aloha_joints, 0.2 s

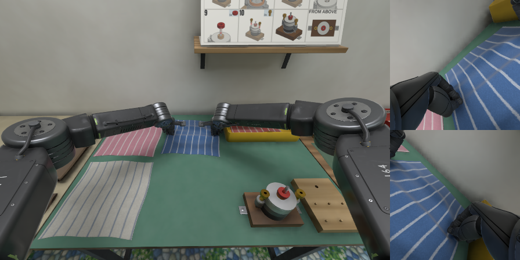R joints 99 22 -118 79 -115 50 -107, 657 -87 13, 2 0 -100, 100 1 2, 0, tips 11 41 103, 18 38 104, 3 41 106, -10 38 102, -24 40 92. L joints 90 27 -103 78 57 -57 66, 661 109 12, 2 0 -100, -100 -1 -2, 0, tips 10 -37 101, 17 -35 103, 2 -41 104, -10 -38 102, -24 -40 92. Torso joints 594. Base. Head 0 40. Camera 139 0 473, 76 0 -65, 0 -100 0
[1.576, 0.471, -1.795, 1.370, 1.000, -0.995, 1.148, 0.00, 0.010, -0.037, 0.101, 0.017, -0.035, 0.103, 0.002, -0.041, 0.104, -0.010, -0.038, 0.102, -0.024, -0.040, 0.092, 1.736, 0.377, -2.053, 1.370, -2.013, 0.872, -1.870, 0.00, 0.011, 0.041, 0.103, 0.018, 0.038, 0.104, 0.003, 0.041, 0.106, -0.010, 0.038, 0.102, -0.024, 0.040, 0.092, 0.594, 0.000, 0.000, 0.000, 0.000, 0.699]

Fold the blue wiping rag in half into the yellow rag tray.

[1.574, 0.470, -1.795, 1.367, 1.000, -0.994, 1.147, 0.00, 0.016, -0.054, 0.092, 0.015, -0.023, 0.096, 0.004, -0.034, 0.101, -0.010, -0.039, 0.102, -0.024, -0.040, 0.092, 1.733, 0.377, -2.054, 1.367, -2.013, 0.870, -1.872, 0.00, 0.016, 0.066, 0.089, 0.016, 0.024, 0.096, 0.004, 0.030, 0.100, -0.010, 0.038, 0.102, -0.023, 0.040, 0.092, 0.594, 0.000, 0.000, 0.000, -0.002, 0.699]
